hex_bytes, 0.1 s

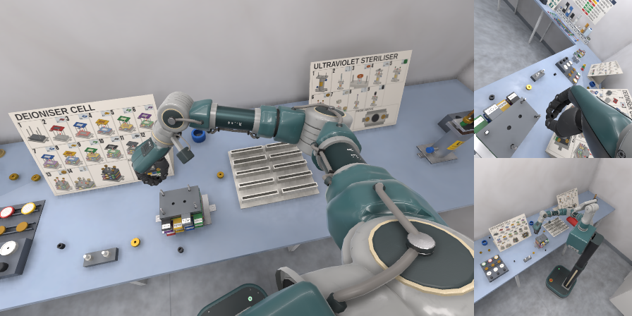R -219 529 300, 0 100 2, -90 1 -43, 6, tips 15 36 125, 24 58 125, 6 57 126, -10 43 56, -22 42 51. Base. Head -27 55. Camera 718, 0 82 57, 100 0 0

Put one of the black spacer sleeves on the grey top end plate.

805801841800800800FFF800800800800800800800800800800800800800800800800800800800800
